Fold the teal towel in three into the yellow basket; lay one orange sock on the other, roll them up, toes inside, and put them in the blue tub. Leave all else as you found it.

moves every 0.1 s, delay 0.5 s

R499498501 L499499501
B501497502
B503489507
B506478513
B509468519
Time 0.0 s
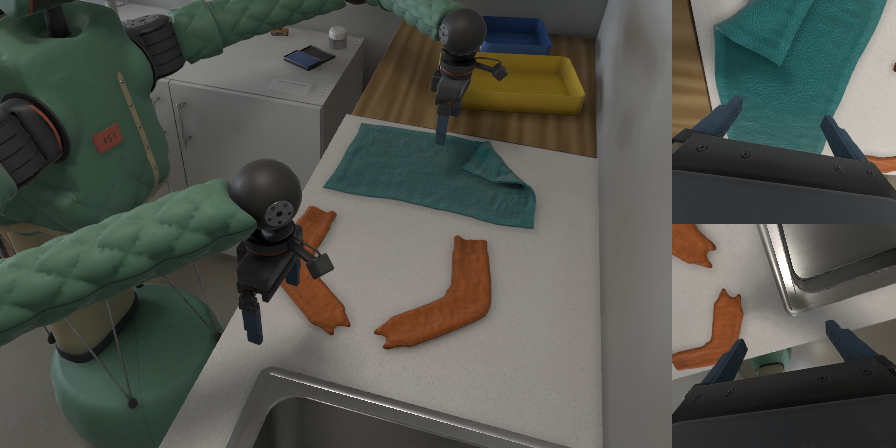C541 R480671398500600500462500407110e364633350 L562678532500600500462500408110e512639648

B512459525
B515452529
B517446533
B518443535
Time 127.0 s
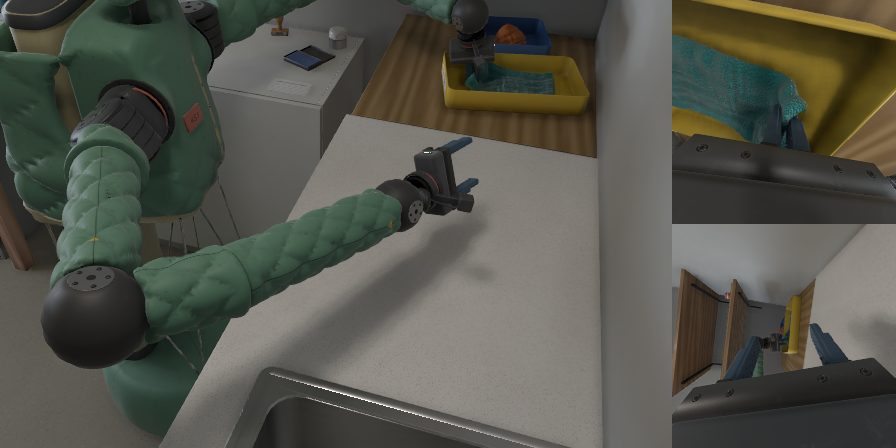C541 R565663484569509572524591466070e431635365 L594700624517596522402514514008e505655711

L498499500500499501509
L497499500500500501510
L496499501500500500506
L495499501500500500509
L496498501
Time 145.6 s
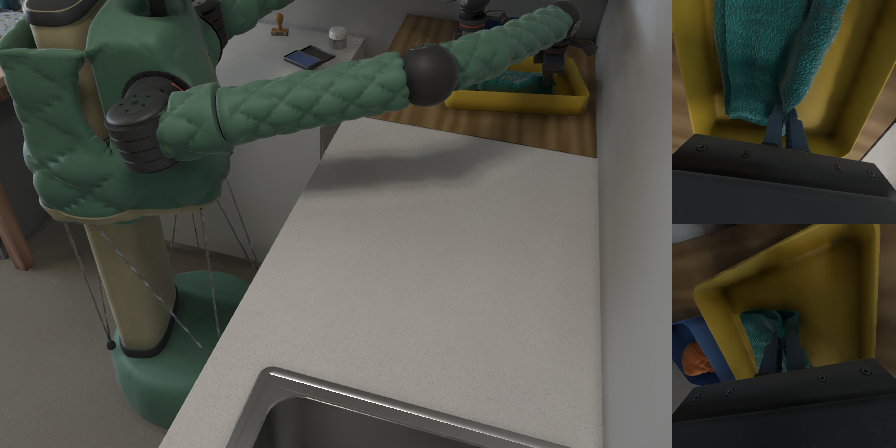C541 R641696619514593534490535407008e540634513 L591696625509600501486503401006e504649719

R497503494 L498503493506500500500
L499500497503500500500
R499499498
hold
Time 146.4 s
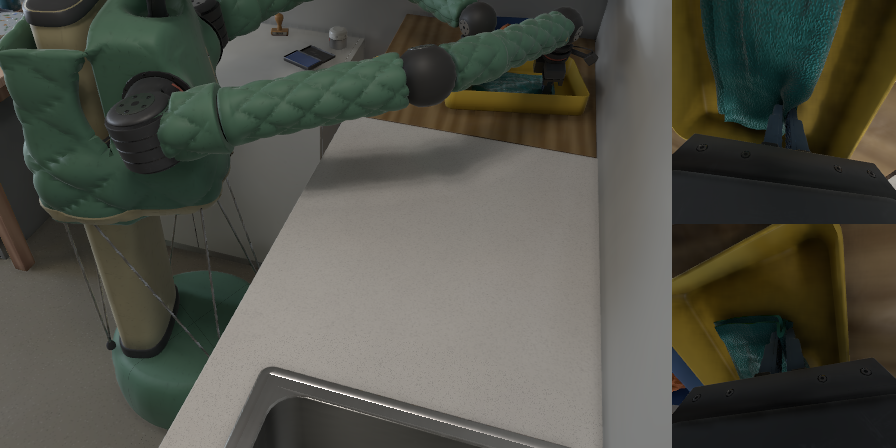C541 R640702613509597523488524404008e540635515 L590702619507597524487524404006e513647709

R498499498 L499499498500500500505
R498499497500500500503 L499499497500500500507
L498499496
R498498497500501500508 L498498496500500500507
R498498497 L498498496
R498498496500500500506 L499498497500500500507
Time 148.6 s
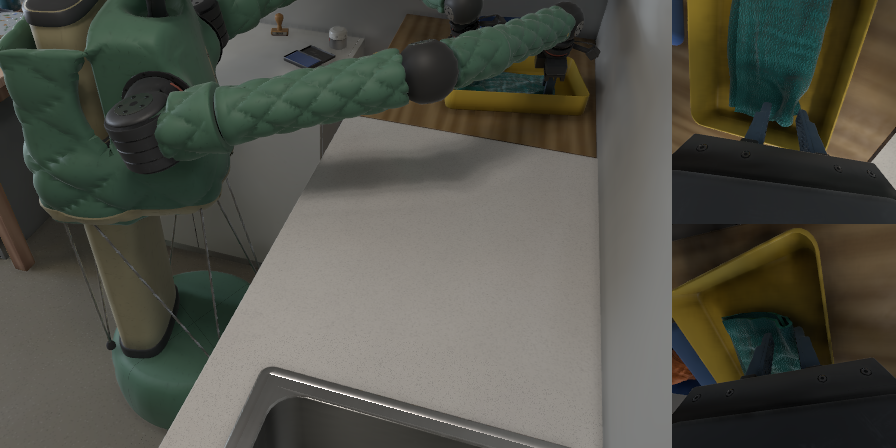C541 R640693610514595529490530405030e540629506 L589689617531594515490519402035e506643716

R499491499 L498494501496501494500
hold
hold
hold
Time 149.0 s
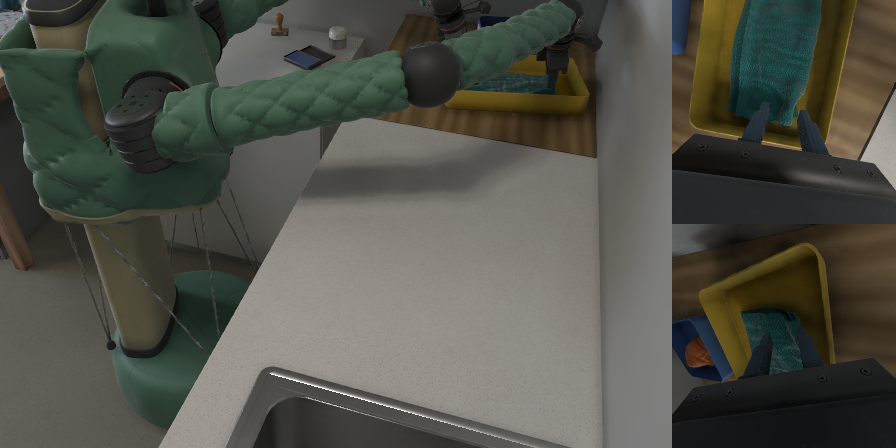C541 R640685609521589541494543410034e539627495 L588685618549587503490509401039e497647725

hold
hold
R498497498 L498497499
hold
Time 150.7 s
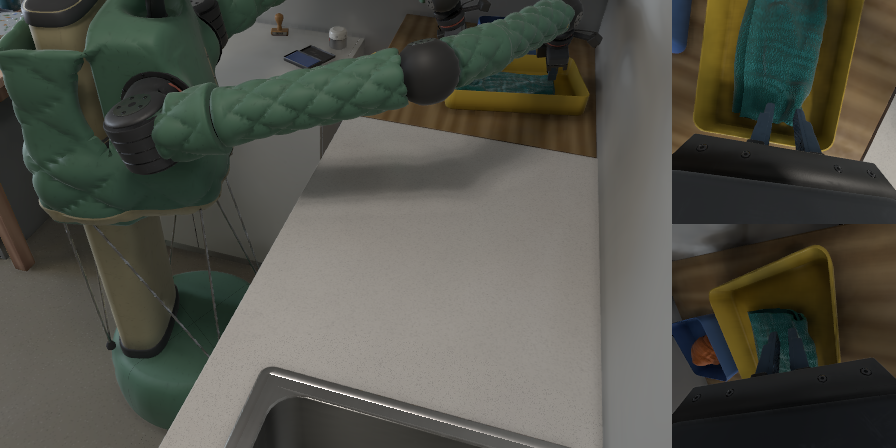C541 R642688614519593532492534406009e539628511 L589689623534594508490512401006e501646722

R497509491502500503500 L498506489502500502500
R497504489 L498502488
R497501487e502510502 L497500487
R496500487e502507502 L496499487
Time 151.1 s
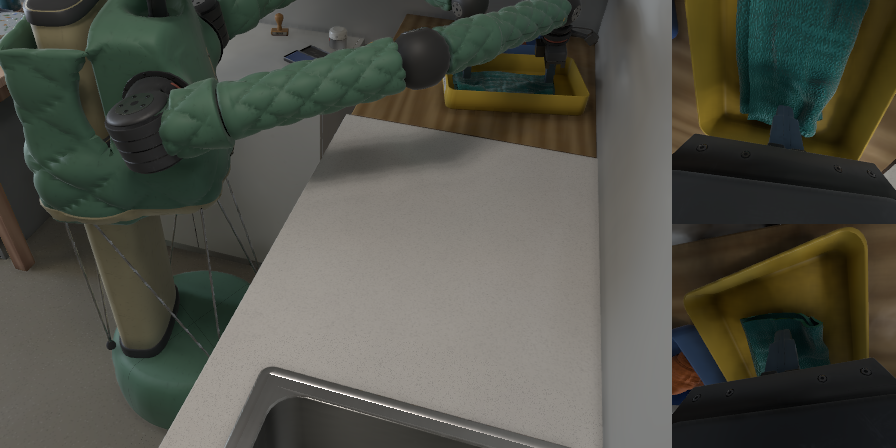C541 R643697619513598518487519403000e538634525 L590698625510598518488519403000e508646715

R496499487e502509501 L497499487
R497499486e502510500 L497500486
R497499486e502510499 L497499486
R497499486e502509499 L497498487
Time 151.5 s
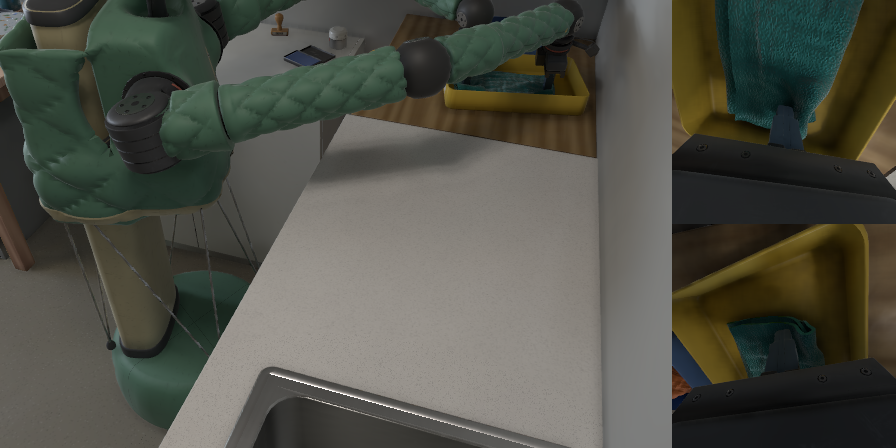C541 R642700615510598519487521403000e539635521 L589700620508598520487520403000e511647712

R497498487e502509501 L497498488
R497493492500499499500 L498494491500500499500
R498487496500500498500 L499487496500500498500
R499481500500500497500 L499481501500500497500
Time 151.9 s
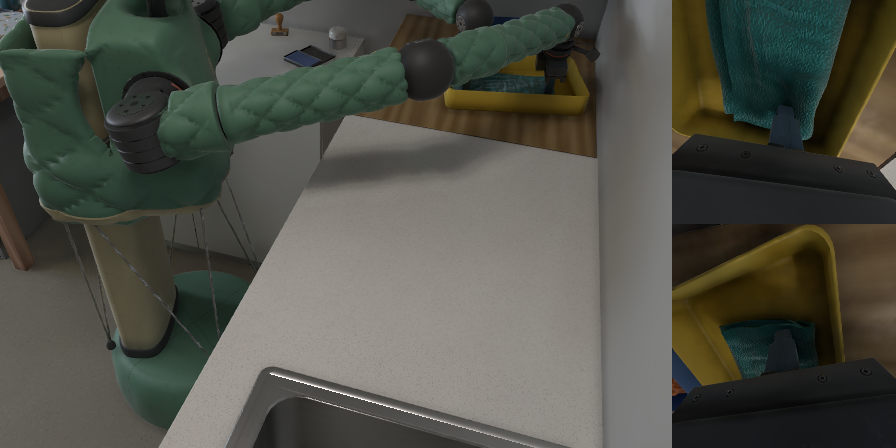C541 R641700610510598519487521403000e540633515 L588701615508598520487520403000e513647709

R499480503499500497500 L499480503500500496500e498493501
R499484503499500497500 L499484502
R498491501 L499491501
L499498499500500500500
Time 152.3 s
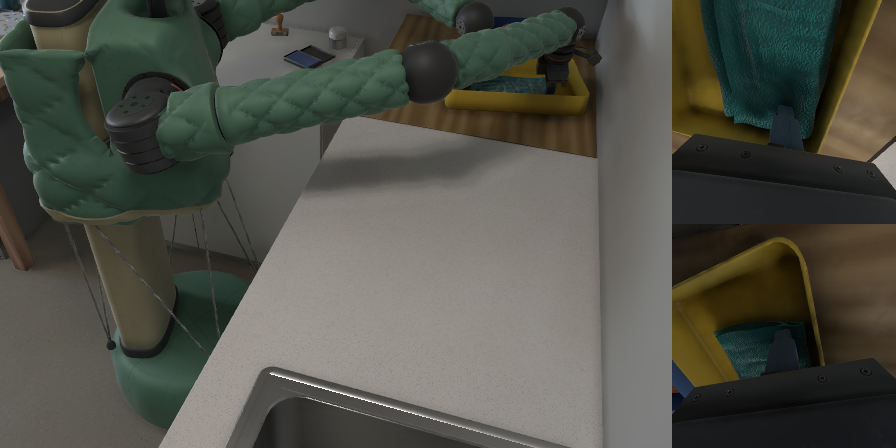C541 R641698606512597519488521403000e540630510 L588699612509598520488521403000e514646707

L500499499
hold
hold
hold
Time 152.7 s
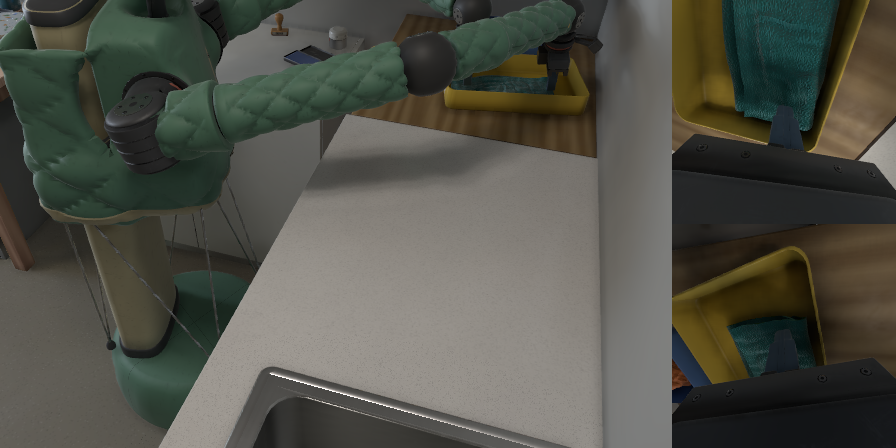C541 R641692608515597518488520403000e539627511 L588693613513597519488521403000e513642708

hold
hold
R500489498508499497510 L499494501497501495510
R499480496515497493522e503504469 L499490503494501490517
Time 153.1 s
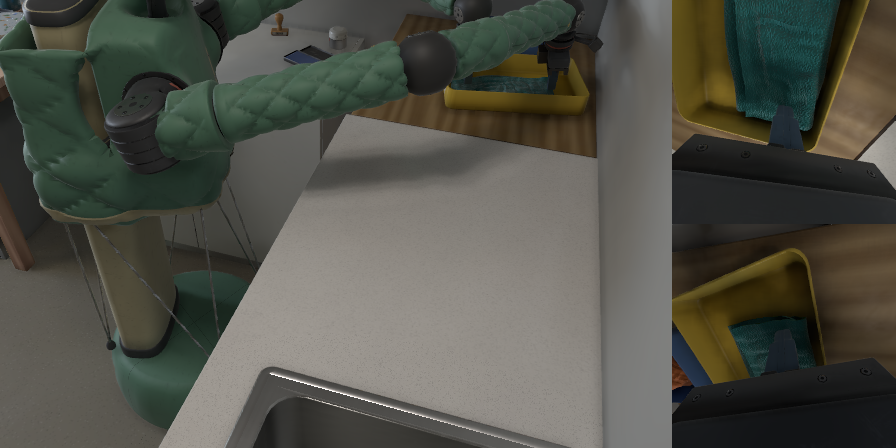C541 R641693608515597519488520403000e539627511 L588693613513597519488521403000e513643709

R498473490517497491500e502502459 L499486505492502486500
R495473487516497492532e501505460 L499484504492502484513
R493477476513497494500e499506456 L498483506492502484500
R490482466509498495511 L497483505492502484512
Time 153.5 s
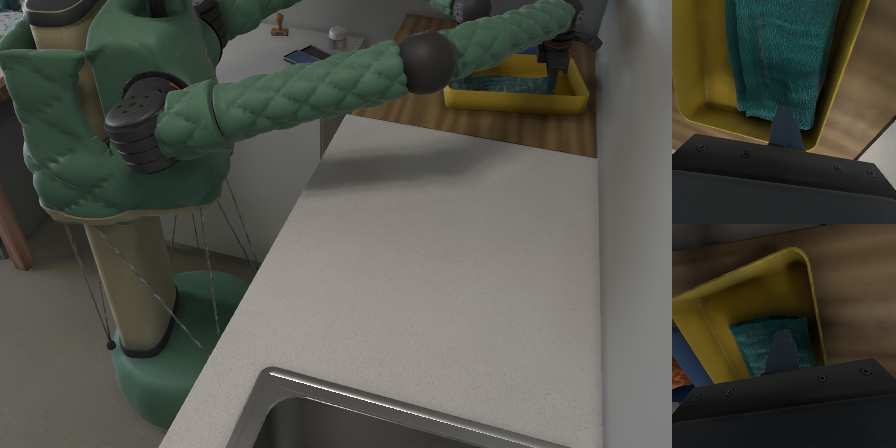C541 R641692608516596522489524404000e539627508 L588692613515597518488519403000e512643710

R488484458507498496500 L495482505492502484500
R486486457505498496511e492505454 L491480504493502483513
R486486455504499496500e490504455 L486476503494502482500
R486486456504499497511e489507457 L482475502495502482512
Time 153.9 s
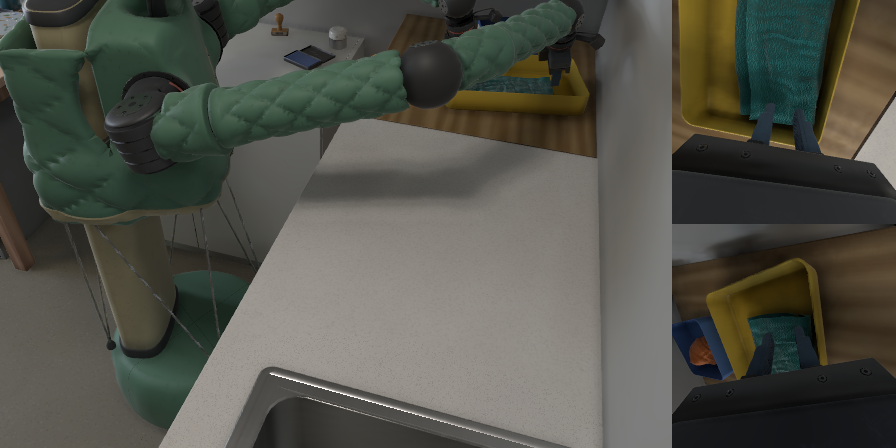C541 R640682602525586544497546411032e537623486 L588686616537593506489510401027e502644720

R487486456505498497500e488508458 L481475502496501483500
R488488460505498497505 L483478501496501484506
R490489467504499497500 L486482500497501487500
R492493476 L489487501498501491500
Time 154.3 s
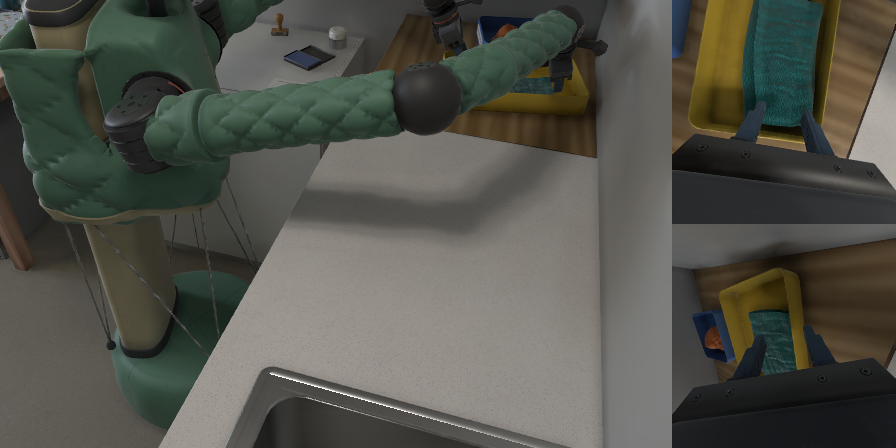C541 R635677587529581550502552415054e532621462 L585680618556583496488503401052e491647730

R496495488 L494492500499501495500
hold
hold
hold
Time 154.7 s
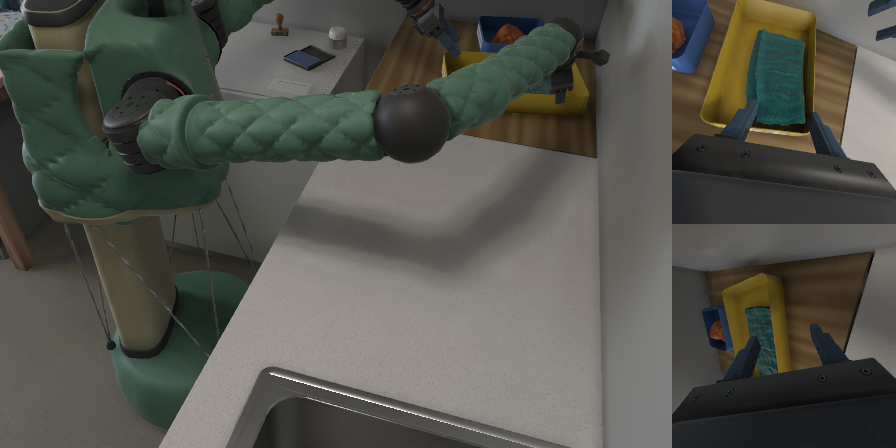C541 R630671567533575557507558419070e525622443 L577669619575565490486500401070e481649737

R498498498
hold
L499498498
L499498498
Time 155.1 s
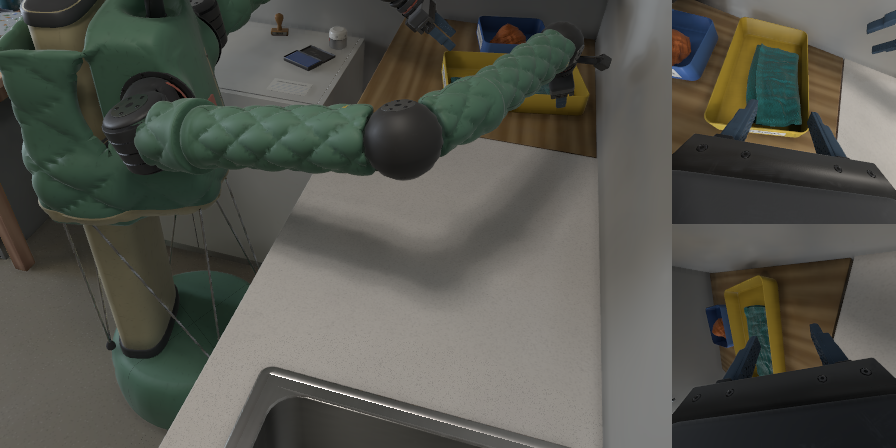C541 R629670565533575557507558419070e524622440 L576668619578561488486500401070e479650738

hold
hold
hold
L506506498502499505500
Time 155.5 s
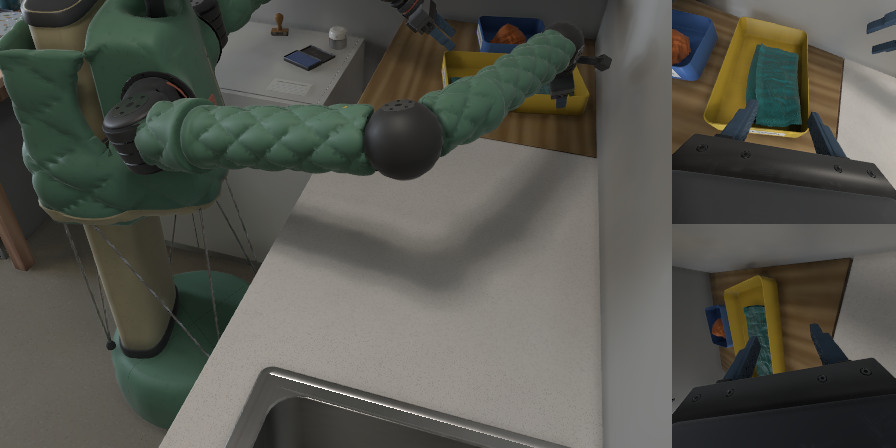C541 R629670564533575557507558419070e523622440 L576668619578561488485500401070e479650738

L514515498503498510500
L522522498505498515500e529496481
L524524499505497517500e532494477
L525523499506497519500
L525520499507498520500
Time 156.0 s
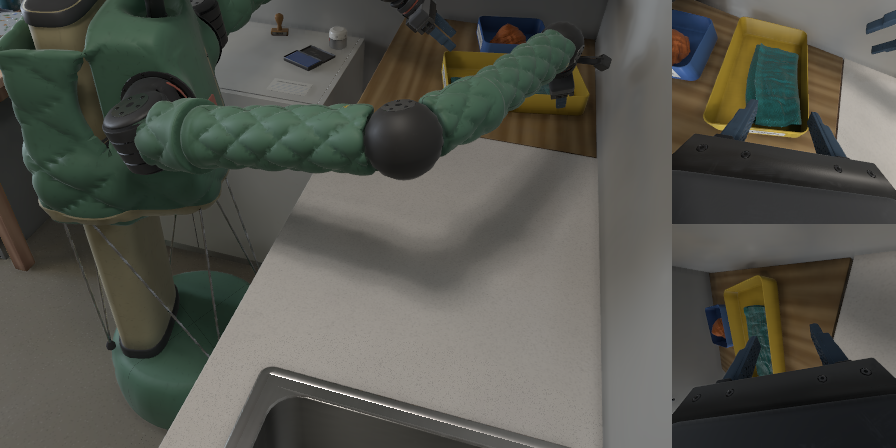C541 R629670564533575557507558419070e523622440 L577669619577563489486500401070e481649737

L525517499507498521500
L524515499507498521500
L520511499506498518500
L515507499505498514500e527495472
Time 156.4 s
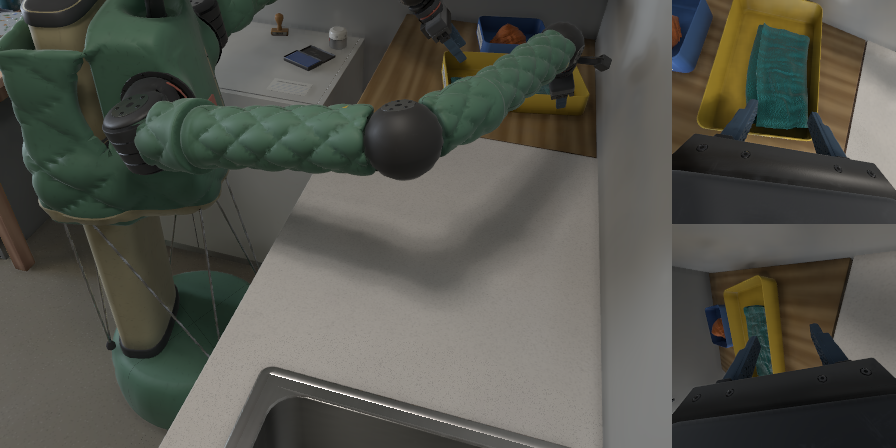C541 R629670564533575557507558419070e524622440 L587679619559581497489505401070e492647729

L507502499503499508500e517497482
hold
hold
hold
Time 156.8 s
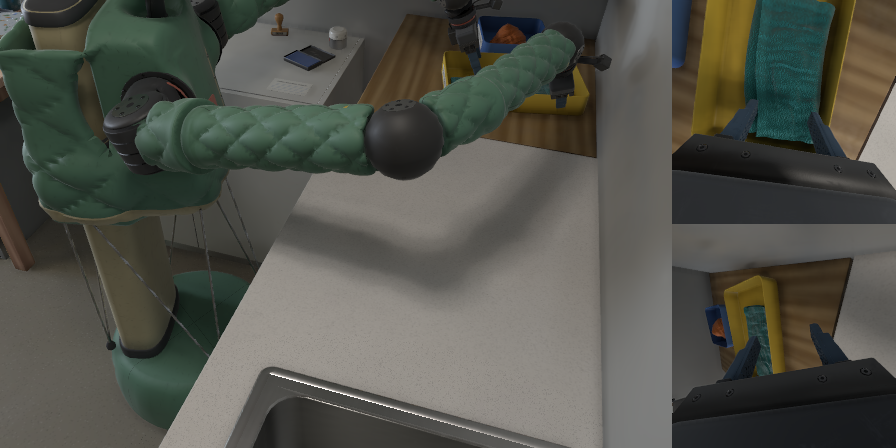C541 R629670564533575557507558419070e523622440 L597686618535593506489511401070e506645717

hold
L500499498
L501499499
L501500499
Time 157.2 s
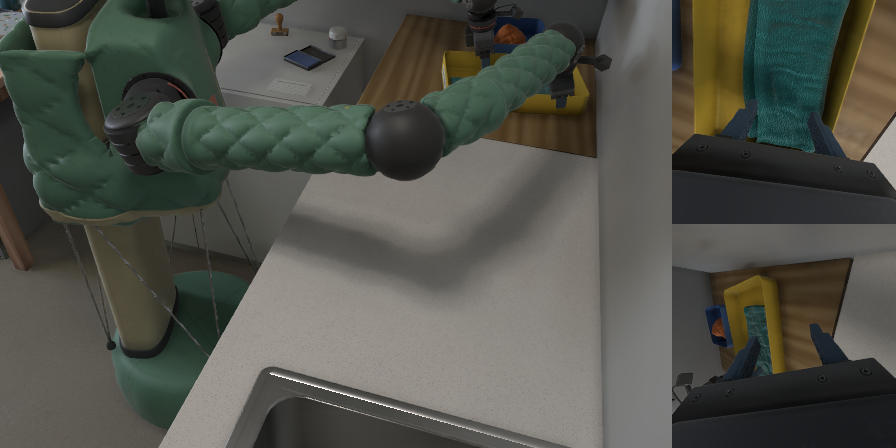C541 R629670564533575557507558419070e523622440 L600687618526596510489513401070e509643713

hold
hold
hold
L490495496501500498500
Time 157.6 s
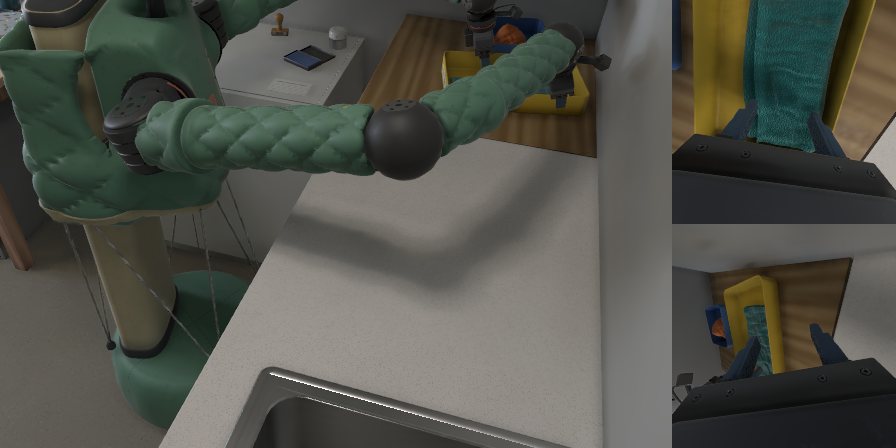C541 R629670564533575557507558419070e523622440 L600688618526596510489513401070e509644713

L481492493502499497500
L478490492502499496500
L481491492502500496500
L488495495501500498500
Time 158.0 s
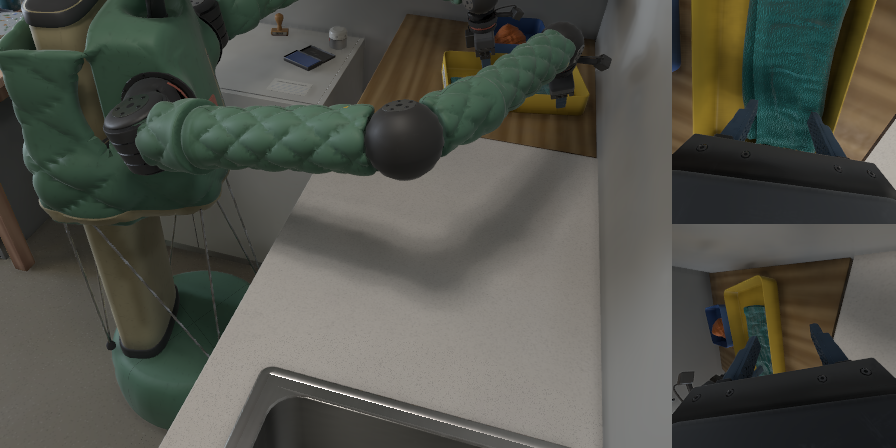C541 R629670564533575557507558419070e523622440 L601688618526596510489513401070e509644713

hold
hold
hold
hold
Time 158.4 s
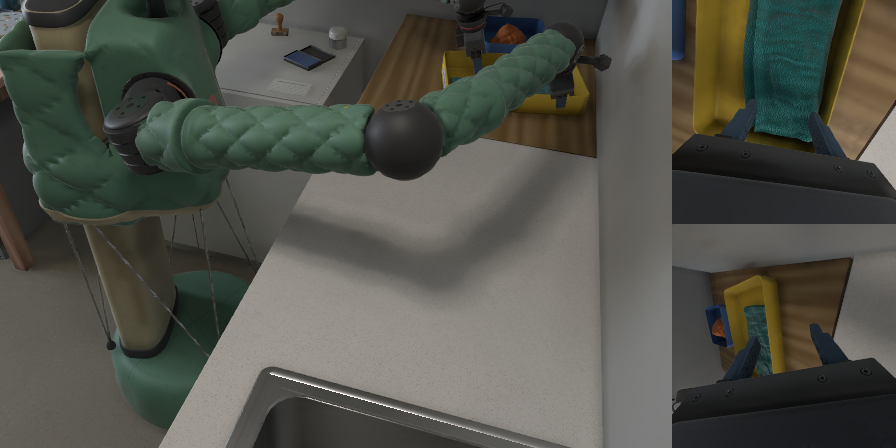C541 R629670564533575557507558419070e523622440 L592685615531594513491517402070e507642715

R498498499501500499500
L498497499
L497496499
R499498499
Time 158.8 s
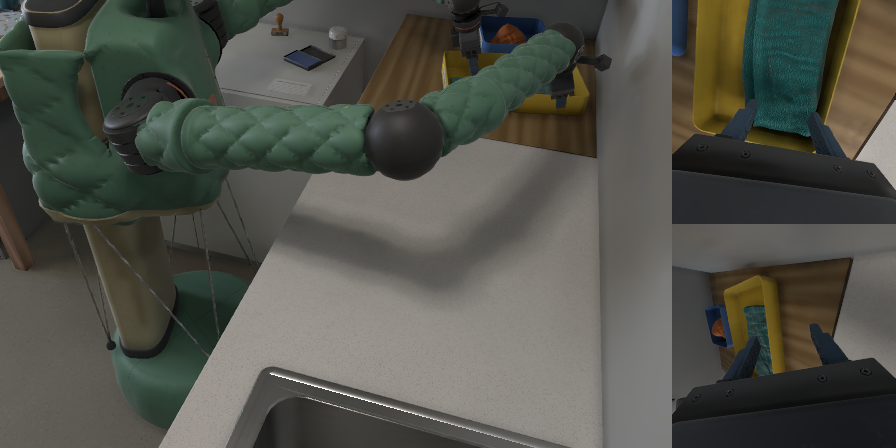C541 R629670564533575557507558419070e523622440 L592685616531594513491516402070e507642715

hold
hold
L492492500498501493500
L485485501495502486505e481502519
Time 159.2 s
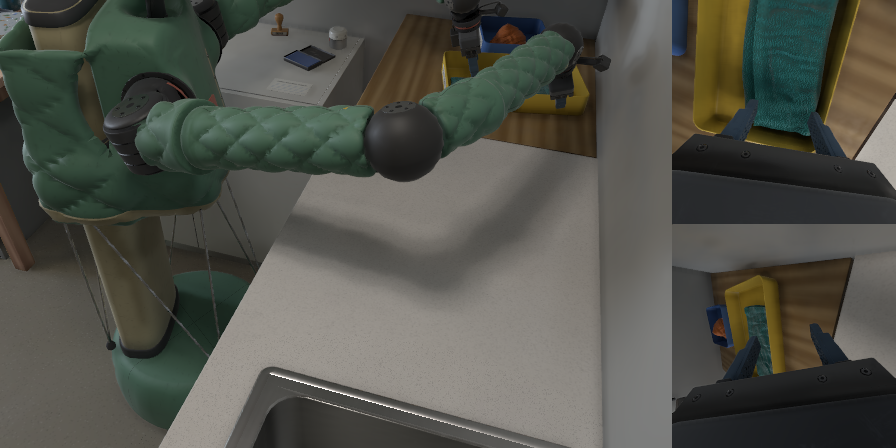C541 R629670564533575558507559419070e523623440 L592685615531594513491516402070e507642715

L478479503492503480500
L474476503491504477508
L472475503491505476500
L474475502491504477500
L478478501492504481500
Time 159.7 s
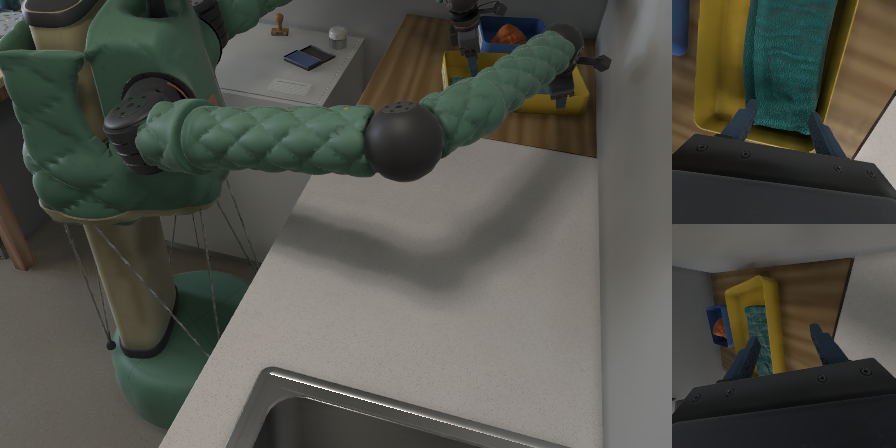C541 R629671564533575558507559419070e523623440 L590683616537592510491515401070e502642720

L482483500494503485500
L490490499497502492500
hold
hold
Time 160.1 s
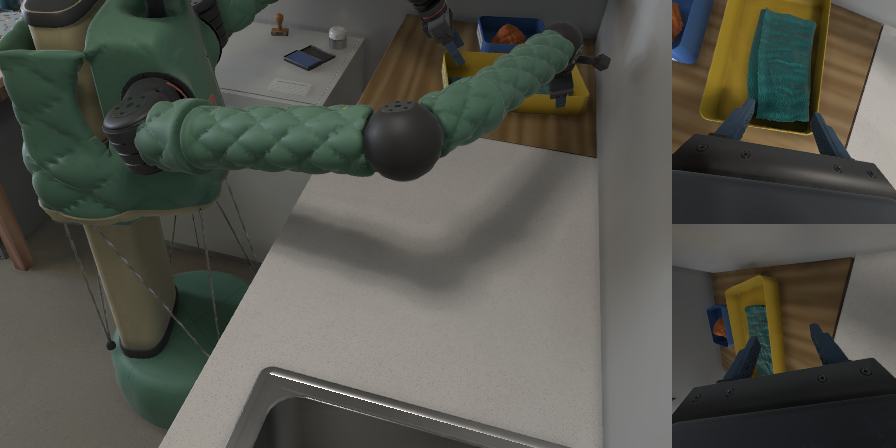C541 R628670564533575558507559419070e523623440 L578672618569572495488504401078e486646733

L499499499
hold
hold
hold
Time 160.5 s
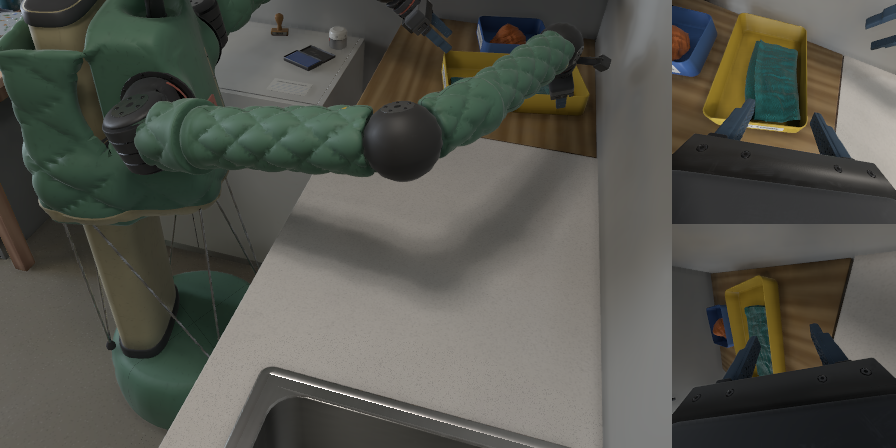C541 R629670564533575558507559419070e523623440 L573668618578562488485500401078e479649738

L499499500
hold
hold
hold
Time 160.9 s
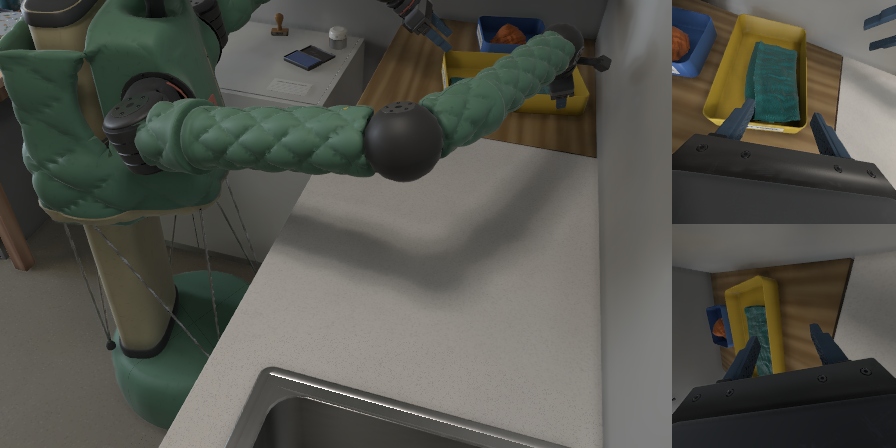C541 R629670564533575558507559419070e523623440 L573668618578562488485500401078e479649738

hold
hold
hold
hold
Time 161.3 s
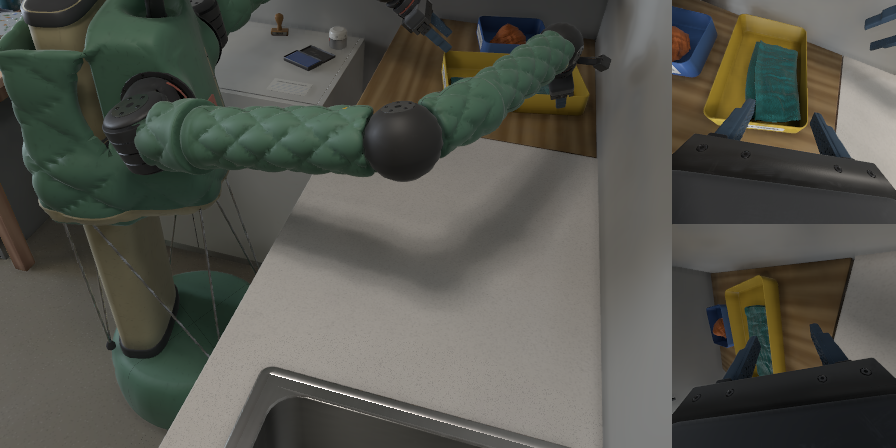C541 R629670564533575558507559419070e523623440 L573668618578562488485500401078e478649738

hold
hold
hold
hold
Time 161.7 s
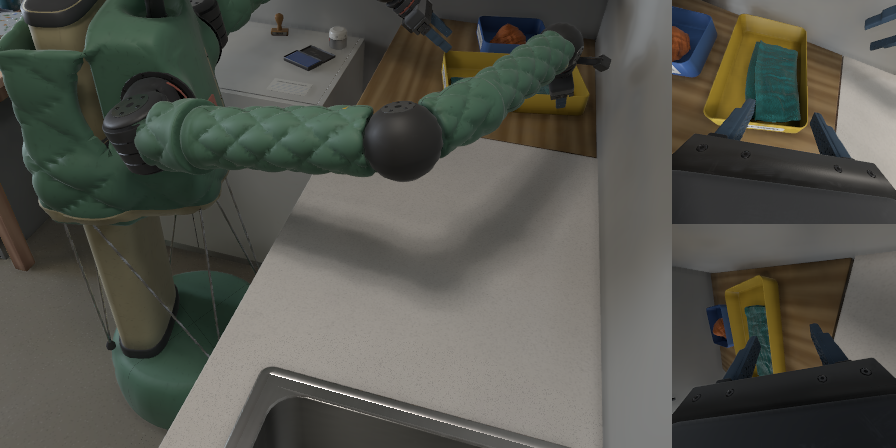C541 R629670564533575558507559419070e523623440 L573668618578562488485500401078e478649738

hold
hold
hold
hold
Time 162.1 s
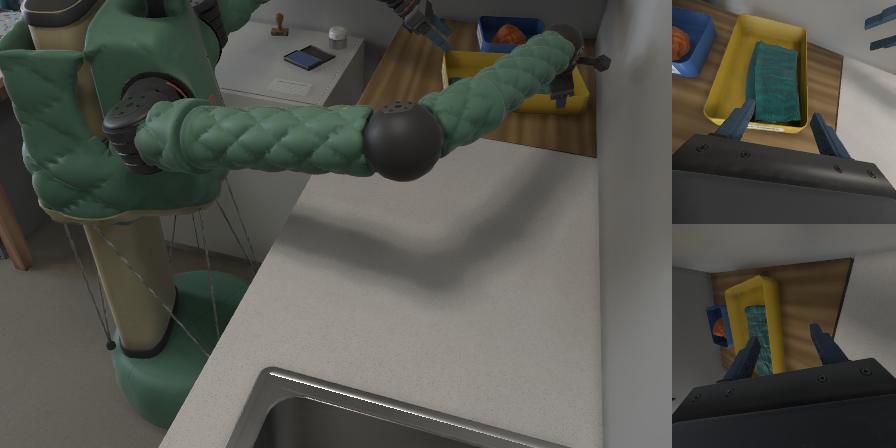C541 R629670564533575558507559419070e523623440 L573668618578562488485500401078e478649738

done
